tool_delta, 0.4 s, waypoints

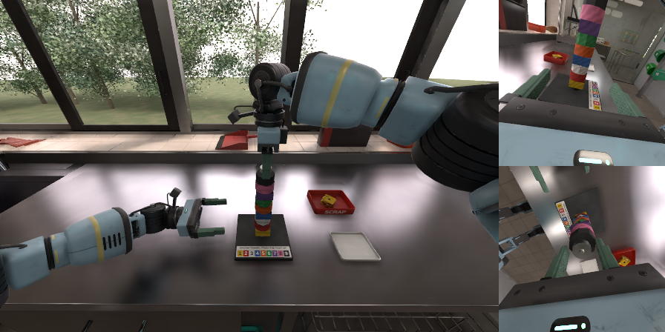R 45 231 384, 0 100 0, 7 0 100, 50. L -86 398 375, 100 0 6, 6 0 -100, 110. Base. Camera 513, 0 50 86, 100 0 0

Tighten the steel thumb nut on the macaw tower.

R500499500499500397500 L500500500
